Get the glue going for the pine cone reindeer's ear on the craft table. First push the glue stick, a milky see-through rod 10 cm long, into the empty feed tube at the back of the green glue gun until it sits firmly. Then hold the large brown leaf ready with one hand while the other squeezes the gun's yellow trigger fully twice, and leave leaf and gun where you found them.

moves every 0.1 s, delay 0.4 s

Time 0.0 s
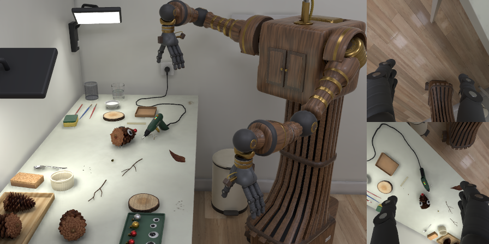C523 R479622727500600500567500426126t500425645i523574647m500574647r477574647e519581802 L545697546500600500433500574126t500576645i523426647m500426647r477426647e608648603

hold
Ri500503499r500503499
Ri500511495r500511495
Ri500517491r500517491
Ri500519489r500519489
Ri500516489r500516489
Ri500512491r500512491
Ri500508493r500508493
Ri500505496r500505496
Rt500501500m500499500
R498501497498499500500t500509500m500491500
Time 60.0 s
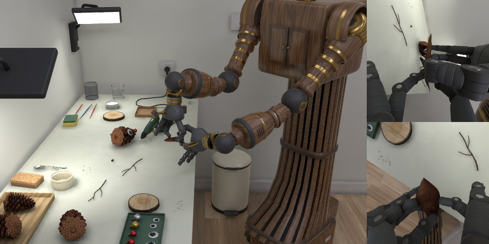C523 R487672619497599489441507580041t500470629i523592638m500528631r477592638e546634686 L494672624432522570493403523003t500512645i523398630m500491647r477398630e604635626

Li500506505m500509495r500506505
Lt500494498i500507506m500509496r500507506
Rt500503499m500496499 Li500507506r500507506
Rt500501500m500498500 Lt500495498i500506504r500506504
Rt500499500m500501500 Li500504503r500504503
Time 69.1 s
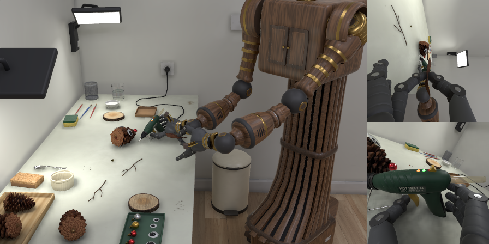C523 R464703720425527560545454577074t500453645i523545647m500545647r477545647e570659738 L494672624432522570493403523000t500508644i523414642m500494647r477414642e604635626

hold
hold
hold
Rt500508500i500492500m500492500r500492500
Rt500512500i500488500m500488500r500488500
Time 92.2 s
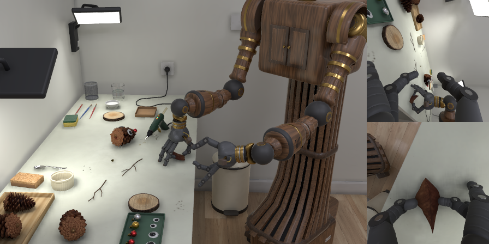C523 R492710655498600499416498445037t500471629i523585642m500526630r477584642e555652713 L508666575406518530490404526039t500529645i523397629m500472647r477397629e625644615

Rt500501500i500503498m500498500r500503499
Rt500496503i500509494m500504504r500509495
Rt500493503i500508495m500509505r500516489
Rt500491504i500511493m500509504r500514490 L499501500
Rt500491503i500511492m500506502r500511491
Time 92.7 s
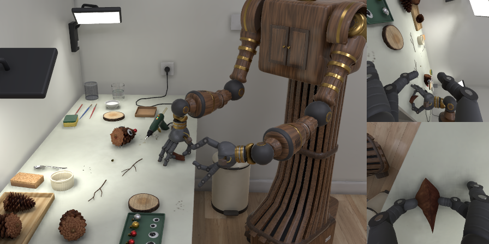C523 R492711655497600498416497445037t500471629i523585642m500526630r477584642e556652714 L508667575406518530490404526039t500529645i523397629m500472647r477397629e625644615

Rt500492503i500510491m500506503
Rt500492502i500505495m500506502r500502498
Ri500502498m500506502
Rt500495500i500502498
Rt500497500
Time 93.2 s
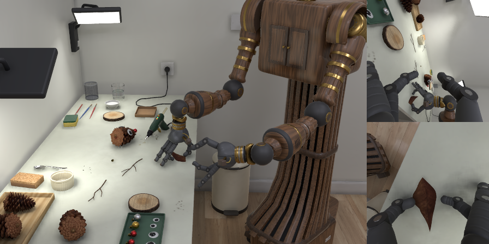C523 R491711655499600499416499445050t500465632i523600632m500533634r477601630e555652713 L508667575406518530490404526039t500529645i523397629m500472647r477397629e625644615

Rt500498499i500504496
Rt500499499m500505502
R500499501t500500499
R500493501t500501500
R500484500t500502502m500503502
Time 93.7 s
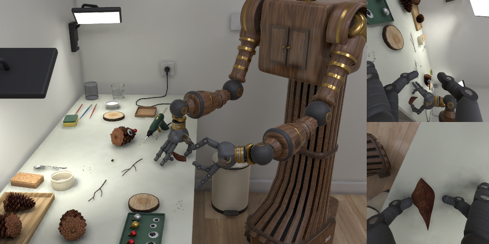C523 R492711655499600500416499445056t500461633i523600632m500535635r477603629e555652713 L508667575406518530490404526039t500529645i523397629m500472647r477397629e625644615

R500477500499500500500m500498499
R500474500498500502500m500497499
R500472500496500505500m500497499
R500467500493500508500
R501463502491500509500
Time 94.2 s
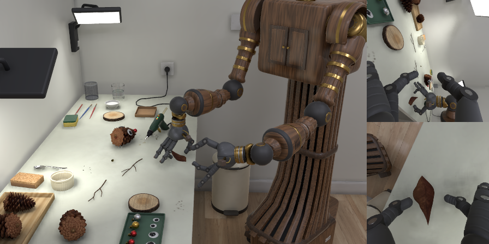C523 R491708655500600500416500445061t500461632i523600631m500540637r477603629e555652713 L508667575406518530490404526039t500529645i523397629m500472647r477397629e625644615

R503463504491501510500
R504467505492501509500
R504475504494500506500
R502485502497500504500
R501494501499500502500
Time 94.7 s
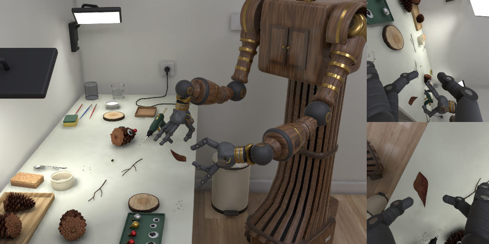C523 R491689655487598488417482446057t500462634i523600631m500537636r477603629e559654717 L508667575406518530490404526039t500529645i523397629m500472647r477397629e625644615

R500498500
hold
hold
hold
hold
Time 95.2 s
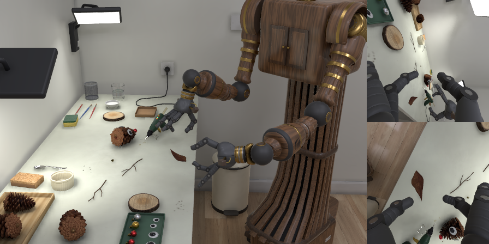C523 R493679656478596480419471449057t500462634i523600631m500537636r477603629e564656721 L508667575406518530490404526039t500529645i523397629m500472647r477397629e625644615

hold
hold
hold
hold
hold
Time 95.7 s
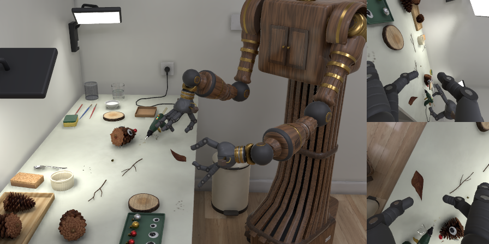C523 R492679656478596480419471449057t500462634i523600631m500537636r477603629e564656721 L508667575406518530490404526039t500529645i523397629m500472647r477397629e625644615

hold
hold
hold
hold
hold
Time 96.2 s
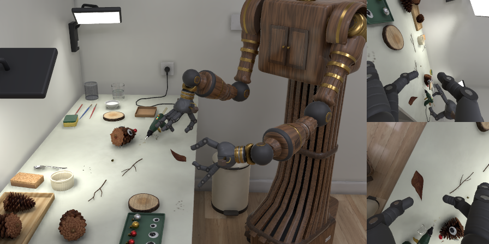C523 R492679656478596481419471449057t500462634i523600631m500537636r477603629e564656721 L508667575406518530490404526039t500529645i523397629m500472647r477397629e625644615

hold
hold
hold
hold
hold
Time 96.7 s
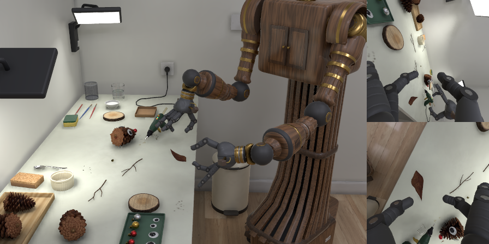C523 R492679656478596481419471449057t500462634i523600631m500537636r477603629e564656721 L508667575406518530490404526039t500529645i523397629m500472647r477397629e625644615

done
